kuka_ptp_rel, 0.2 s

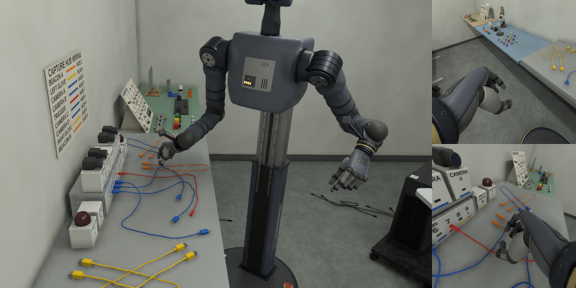R joints -25 11 -8 116 -41 -109 146, 251 -381 81, 30 -38 -87, -67 -73 9, 13, tips 17 27 106, 17 67 108, 6 44 74, -10 40 66, -22 39 60. L joints -46 13 52 137 70 -67 9, 265 372 240, 19 -49 -85, -93 -37 0, 17, tips 15 -24 124, 15 -69 125, 6 -43 74, -10 -40 66, -22 -39 59. Torso joints 908. Base. Camera 1280 557 776, -78 -49 -40, -55 84 5

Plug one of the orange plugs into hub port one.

R: PTP_REL {A1 -2.11, A2 -1.53, A3 6.12, A4 -2.49, A5 2.58, A6 3.63, A7 7.57}
R: GRIP(13.0)
L: PTP_REL {A1 -0.02, A2 0.01, A3 0.07, A4 -0.12, A5 0.14, A6 0.02, A7 -0.12}
L: GRIP(16.5)
